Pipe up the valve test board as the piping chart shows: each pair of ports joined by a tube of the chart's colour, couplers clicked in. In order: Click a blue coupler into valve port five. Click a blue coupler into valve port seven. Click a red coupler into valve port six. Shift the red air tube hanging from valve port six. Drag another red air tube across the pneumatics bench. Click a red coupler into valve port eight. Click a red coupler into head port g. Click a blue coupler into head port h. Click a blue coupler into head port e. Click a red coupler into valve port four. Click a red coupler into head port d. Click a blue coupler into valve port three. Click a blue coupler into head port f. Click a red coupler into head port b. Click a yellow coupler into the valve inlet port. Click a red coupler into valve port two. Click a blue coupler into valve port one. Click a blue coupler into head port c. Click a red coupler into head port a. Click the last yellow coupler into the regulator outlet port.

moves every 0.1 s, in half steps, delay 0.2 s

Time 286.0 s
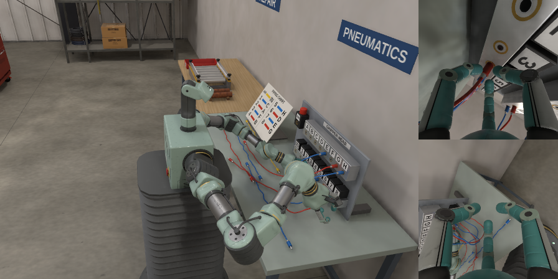C531 R605696458560579513423561483032t500476646i521512647m480512647e524673403 L634754596590529467544449574026t500520645i519490646m481491645e526715659

L416410558521466521500t500502501m499499501
L428396543522462525500
L443388531520460529500
L452384519518460530500
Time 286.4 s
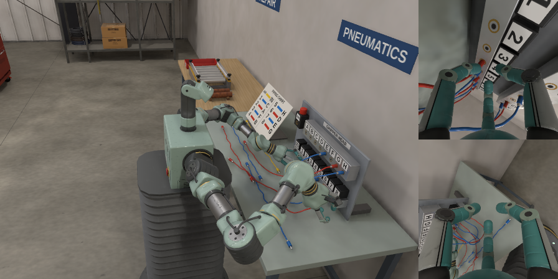C531 R605696458560579513423561483032t500476646i521512647m480512647e524673403 L621743607591538482537446576031t500523647i520489647m480489646e522700668

L461382513518460530500
L464382508516460530500e554376460
L467382507515460532500
L464382508512460531500
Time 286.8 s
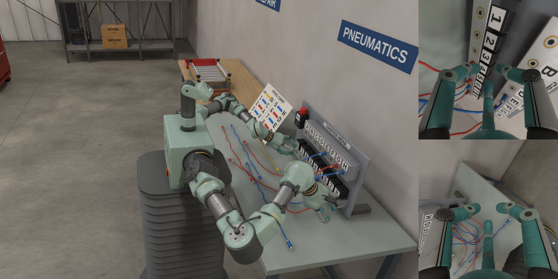C531 R605696458560579513423561483032t500476646i521512647m480512647e524673403 L614726611585552506529444578031t500524647i520489647m480489647e528683666

L460382509509460532500
L450388514508458530500
L438394517506456529500
L424408525504456528500
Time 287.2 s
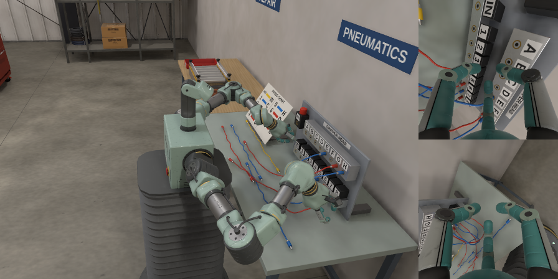C531 R605696458560579513423561483032t500476646i521512647m480512647e524673403 L608709613572564526521443580031t500524647i520489647m480489647e533662658

L410422529502454528500
L396442533503454526500
L387460537503452526500
L379478541501452523500
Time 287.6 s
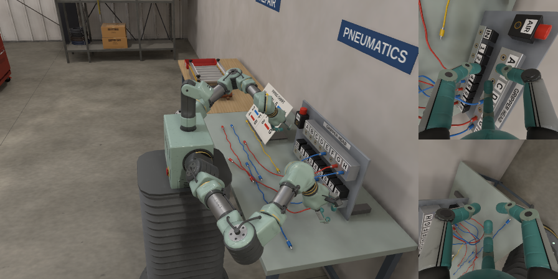C531 R605696458560579513423561483032t500476646i521512647m480512647e524673403 L596696617554573542511444582031t500524647i520489647m480489647e529642653

L377494542502450521500
L377516542504450520500
L379536541505448518500
L390562538507450517500
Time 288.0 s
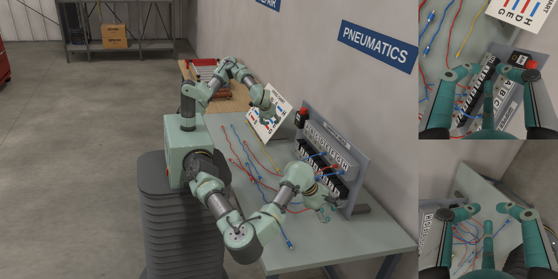C531 R605696458560579513423561483032t500476646i521512647m480512647e524673403 L577693623533577554497444582031t500524647i520489647m480489647e521629650

L404584534507450517500
L422606529509450517500e551524469
L439622523511452518500e575548466
L451634519513452519500e590570465
